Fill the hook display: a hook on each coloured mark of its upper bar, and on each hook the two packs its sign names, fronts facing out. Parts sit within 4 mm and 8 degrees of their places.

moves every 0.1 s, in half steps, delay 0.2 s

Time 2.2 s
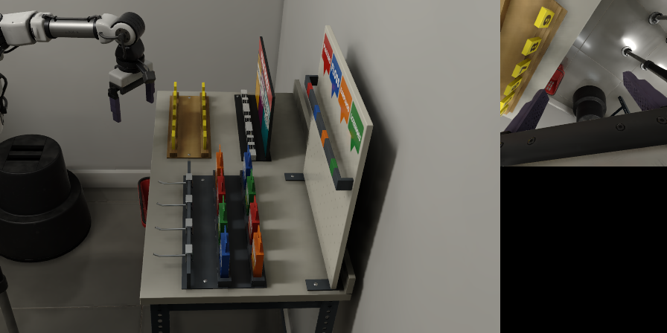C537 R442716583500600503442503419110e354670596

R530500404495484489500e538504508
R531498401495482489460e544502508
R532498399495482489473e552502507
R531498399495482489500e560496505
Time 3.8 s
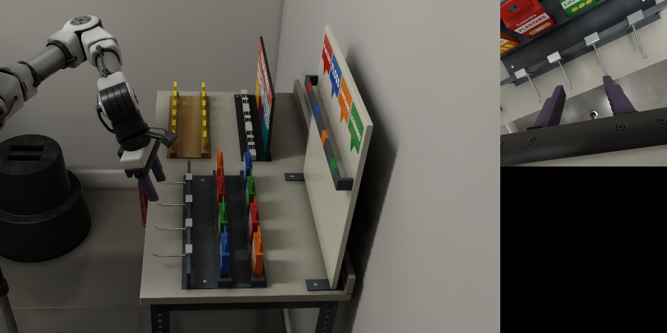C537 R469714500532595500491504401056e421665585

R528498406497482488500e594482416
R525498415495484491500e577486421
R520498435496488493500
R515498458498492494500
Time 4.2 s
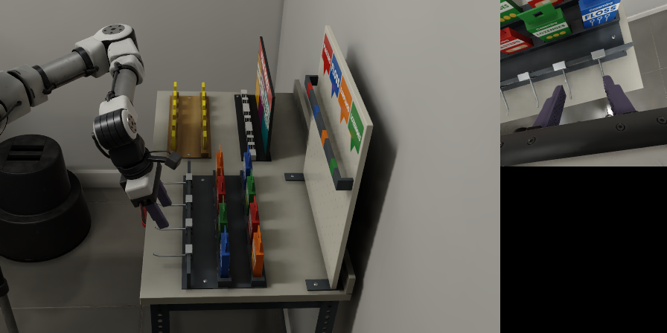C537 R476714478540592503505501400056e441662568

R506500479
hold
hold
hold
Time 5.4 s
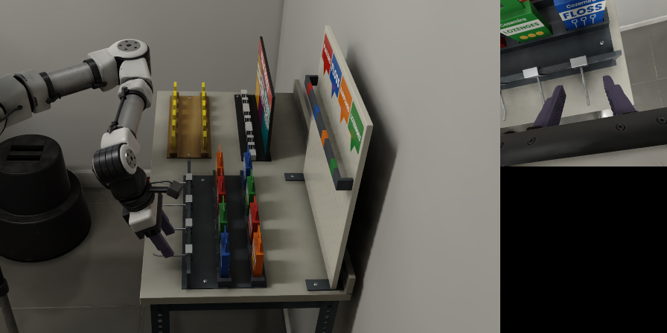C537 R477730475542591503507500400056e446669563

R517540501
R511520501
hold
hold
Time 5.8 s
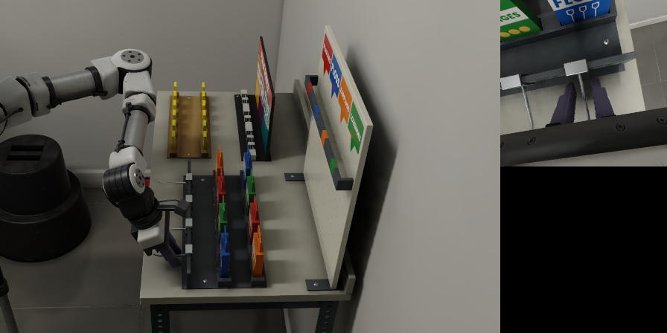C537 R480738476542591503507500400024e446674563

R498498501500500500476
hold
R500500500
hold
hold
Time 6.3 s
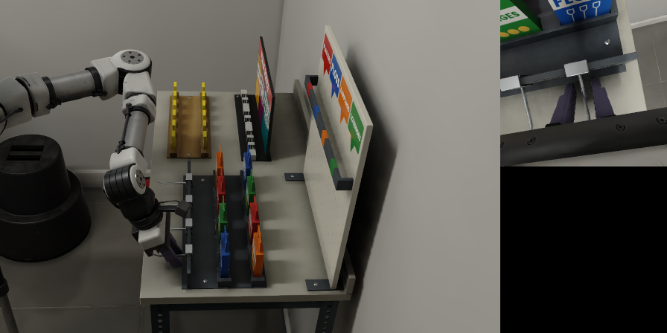C537 R480738476542591503507500400018e446674563

hold
R500496500
R500480500e500486500
R500460500e501474502
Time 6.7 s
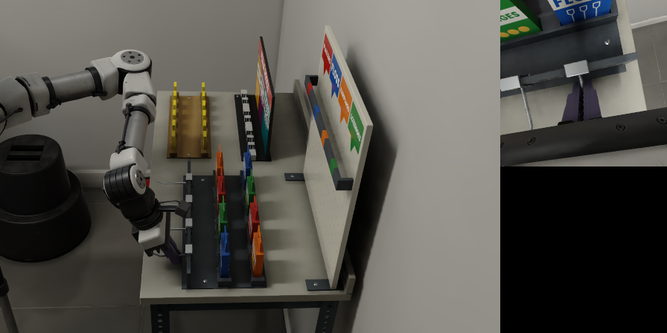C537 R480738476542591503507500400003e446674563

R504442499
R510430499
R520414498e499458498
R530402497e499446496
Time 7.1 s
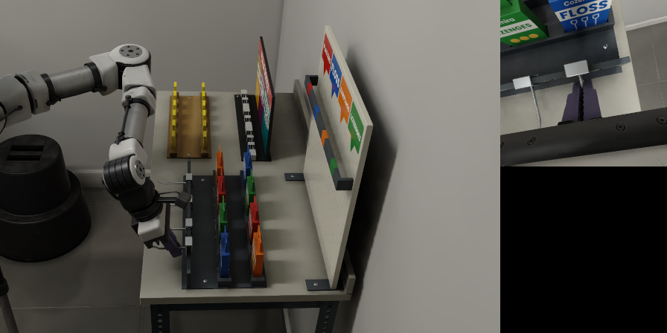C537 R481727476542591503507500400003e446668563

R541398496e501446489
R551402497498500501500e502458487
R564412498e505462482
R575422499
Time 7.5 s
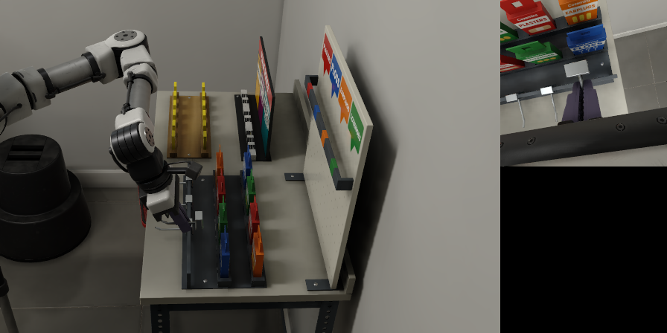C537 R490706475542591503507500400003e446658561

R583428498501500502500
R587430499
R589432499e516470462
R587434499e517470458
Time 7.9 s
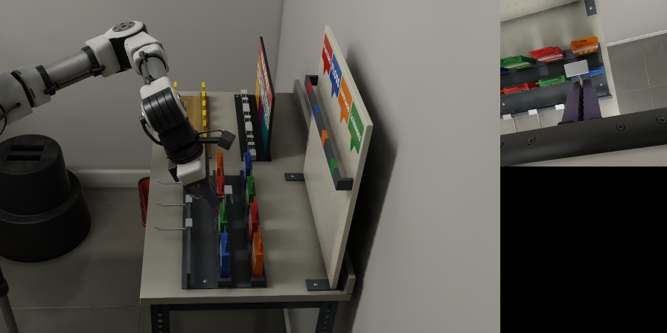C537 R505692475540591503507500400003e449652555

R587434499e517472453
R587436499500500500500e519474446
R585436500e516472443
R579442499
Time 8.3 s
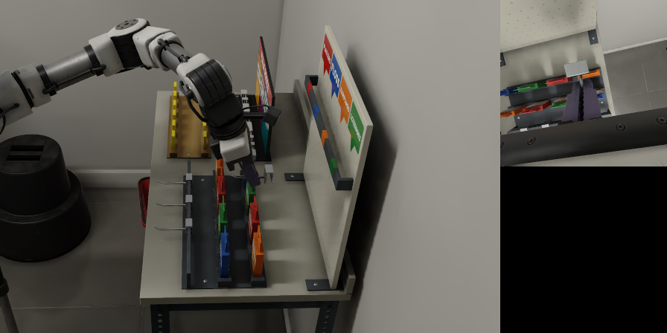C537 R523678475540592503507500400003e453646544

R561456501499500498500
R540470501
R521484500
hold
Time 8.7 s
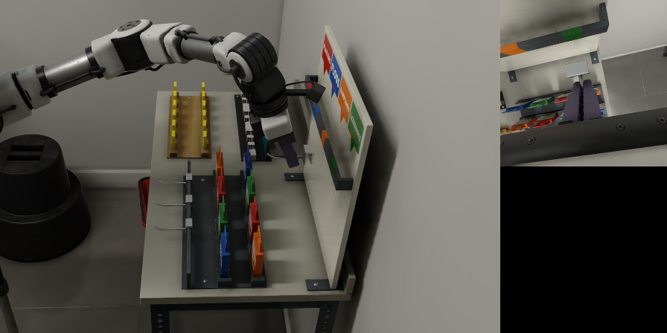C537 R538667475539592502507499400003e456642534

hold
hold
hold
R513506502
R526512505502500501500
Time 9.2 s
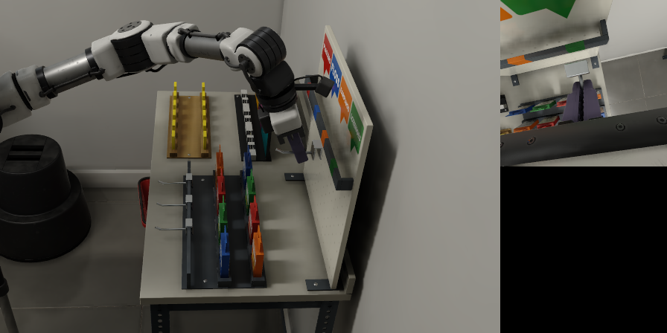C537 R540665475540592503507500400003e456642533

R532514503
R530514504
R523512501
R516512504
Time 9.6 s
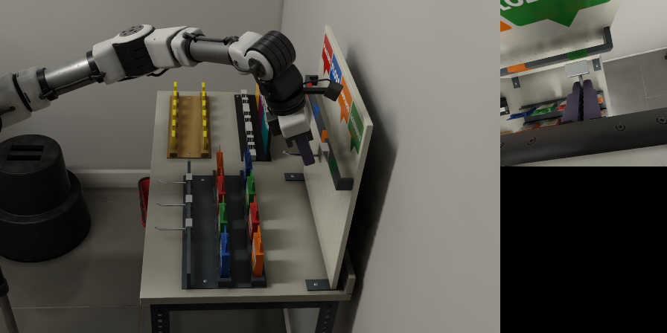C537 R546668475539592503507501400003e458643529

R511510501
R508506500
R508504500
R511506501
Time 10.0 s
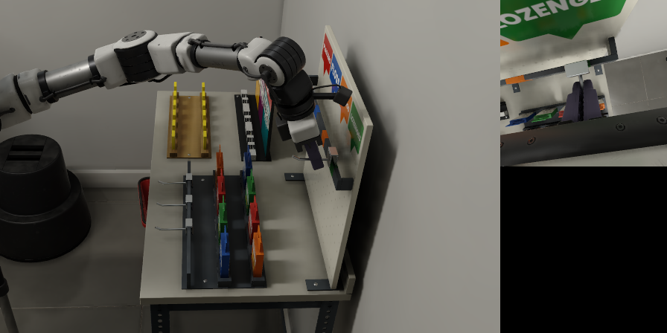C537 R548670476540592504507501400003e459645527

R506508500
R502508499
R500514500
R498520501e499504511
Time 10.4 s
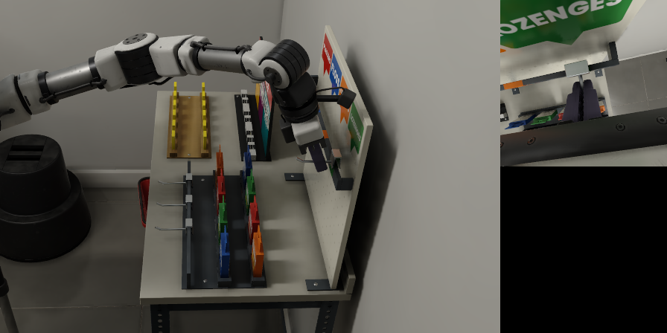C537 R549671476539592504507501400003e459645526

R498520501
R498514501
R498510501
R498506501
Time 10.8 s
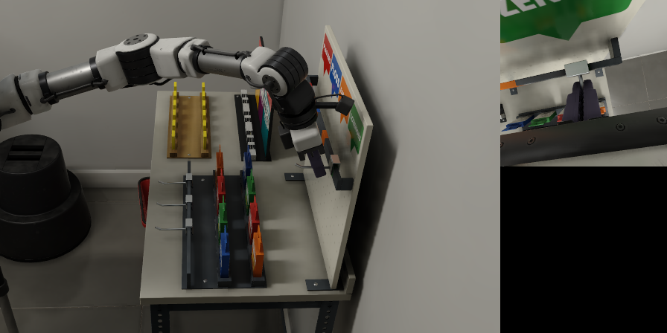C537 R549675476540592504507501400003e459647528

hold
hold
R500500500500500500531
hold
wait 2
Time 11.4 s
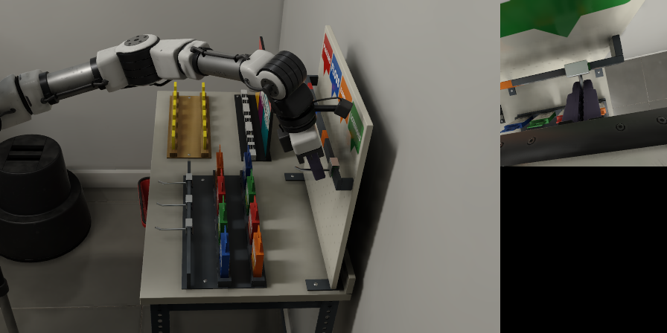C537 R549676476540592503507501400003e459647529

hold
hold
hold
hold
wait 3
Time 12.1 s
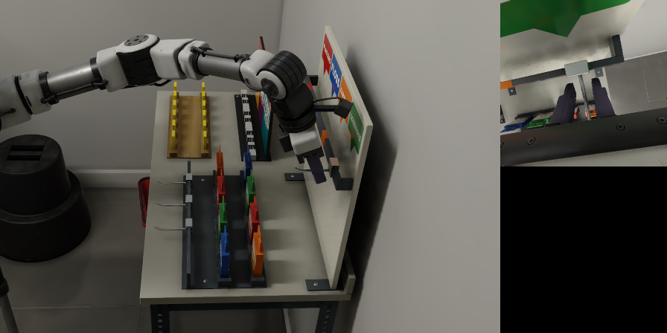C537 R549676476540592504507501400034e459647529

hold
R487500500
R468496497499500498500
R446492495500498494500
R427488494502498491500e475486557
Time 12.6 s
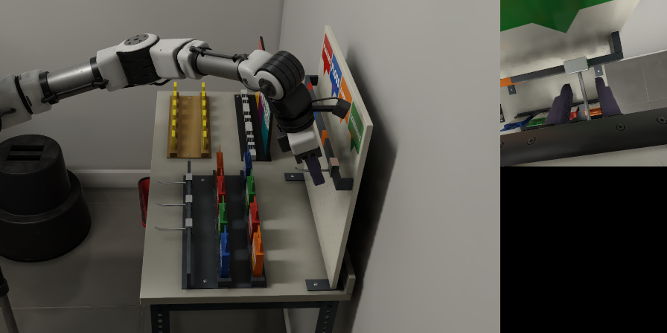C537 R546676476540591503507501400034e458647532

R415498500500500494522e471488565
R409518510e471502569
R409540523500500500500e469514572
R411554531501500502500e467522572
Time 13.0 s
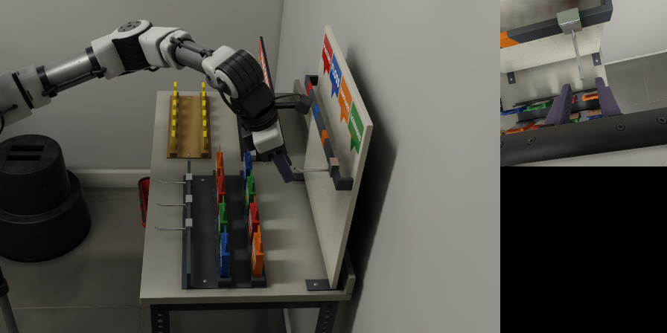C537 R529676476545589504508500400041e453646545

R412562533e466526568
R412564534499500504500e465528565
R414568534e464532561
R416570533500500506500e464532555
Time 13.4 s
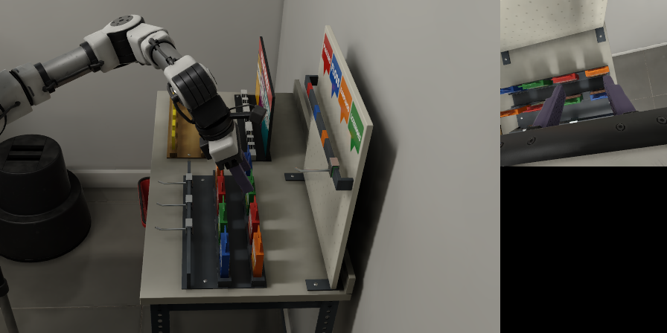C537 R510688482545589504508500400056e445651560

R420574532e464532548
R424576531
R429584527501500504500
R435588526
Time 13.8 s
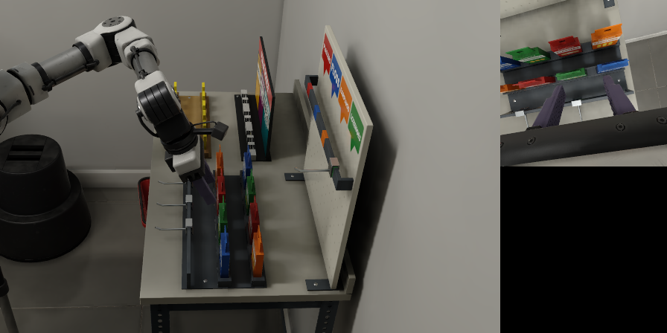C537 R493703489543590503508500400056e437658571

R440590522e470542532
R444586521499500502500e467540531
R453574516e475534520
R468554512e482526516
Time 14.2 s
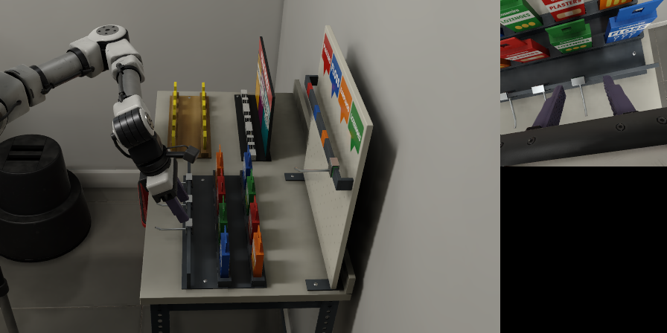C537 R480722494541591503507500400056e431667578

R481532508
hold
hold
hold
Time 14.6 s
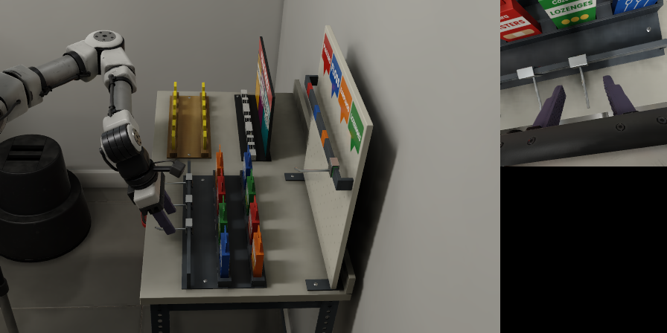C537 R475730495541591503507500400056e428671581

hold
hold
R508518500500500500468
R517536501
R519542501
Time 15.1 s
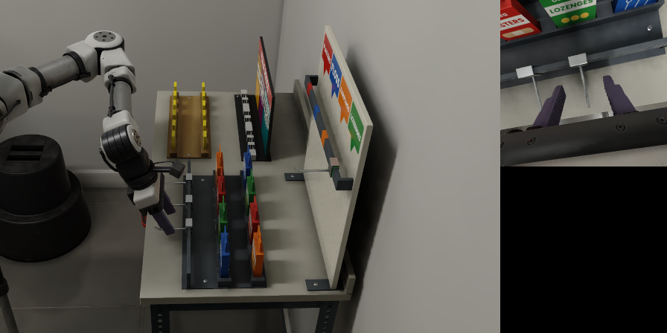C537 R475731496541591503508500400056e428672580

R515536502
R509522502
hold
hold
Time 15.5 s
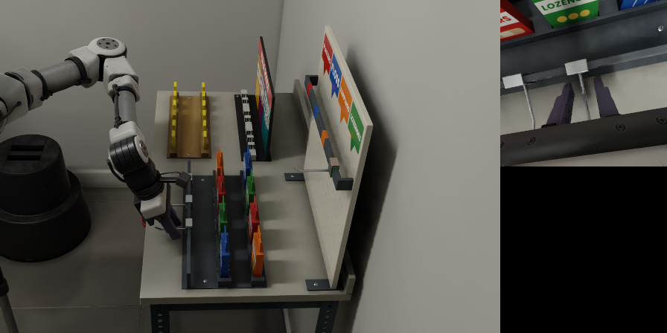C537 R479738496541591503508500400024e429677580

R500498500500500500476
hold
hold
hold
hold
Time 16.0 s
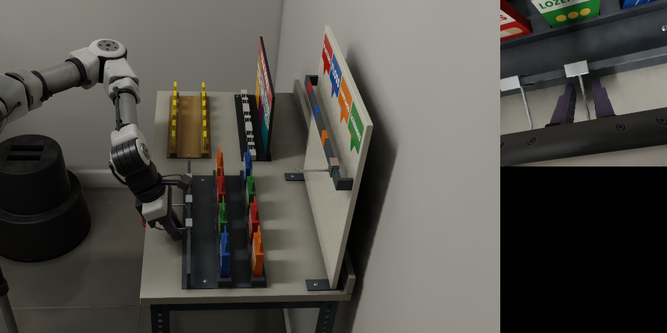C537 R479738496541591503508500400006e429676580

hold
R500498500
R499482498e502486499
R500464500e502472499
R504448499
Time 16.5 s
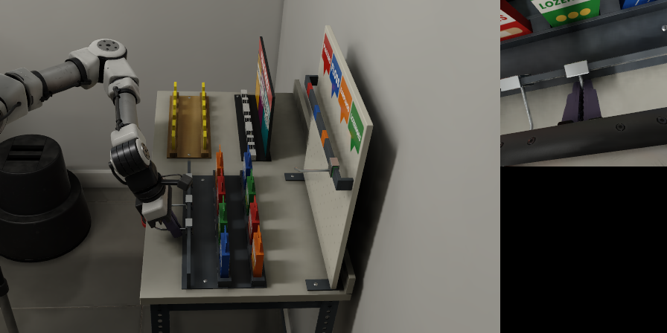C537 R479738496540591503508500400003e429675580

R508438500
R517420501
R525410501e505456494
R534406500e506448492
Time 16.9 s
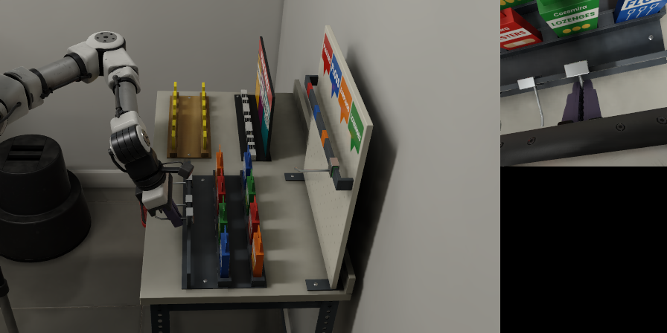C537 R480726496540591503508500400003e429669580

R542410502e509450487
R555416502
R566422503
R576432504498500501500
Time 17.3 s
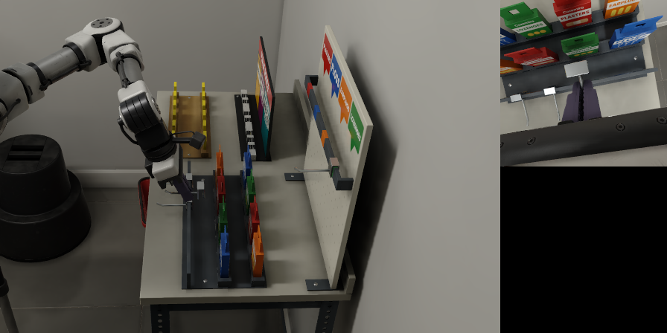C537 R488707496540591503508500400003e431659577

R583440505501500502500e528474469
R585444504e531472464
R585442504500500500500e530472462
R585442504e530476460
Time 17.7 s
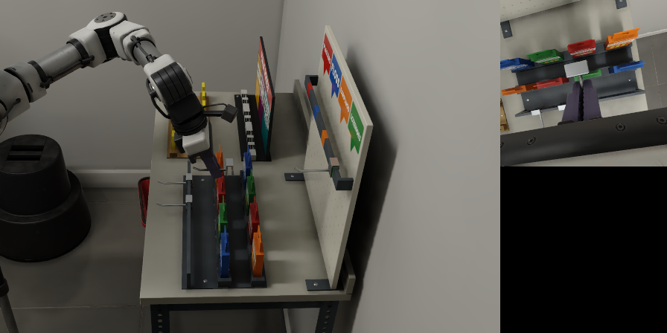C537 R504692497539592503508500400003e437653570

R585444504e531476455
R587444503e535476448
R585444504500500500500e535476444
R581446505e531476443
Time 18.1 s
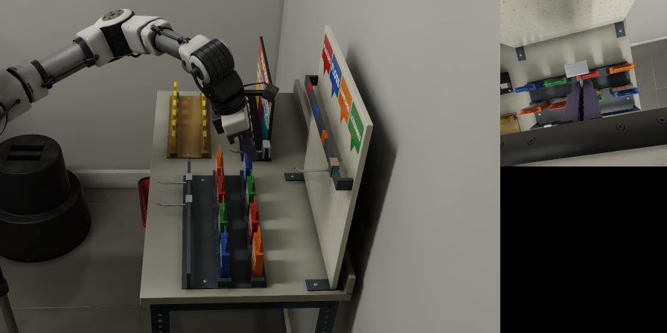C537 R525679498538592503508500400003e444648561

R573452506e530476441
R556464504
R538476501
R520490503
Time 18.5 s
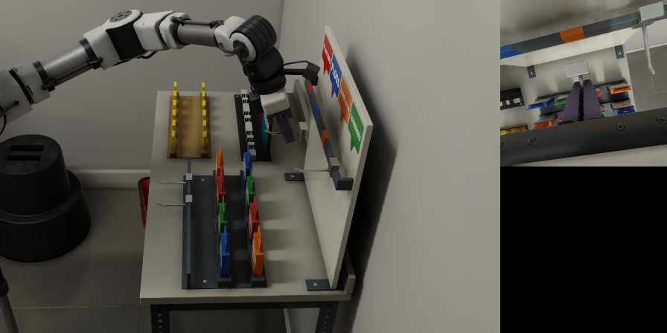C537 R540668499538593503508500400003e450643549

R506496500
hold
hold
R509504502
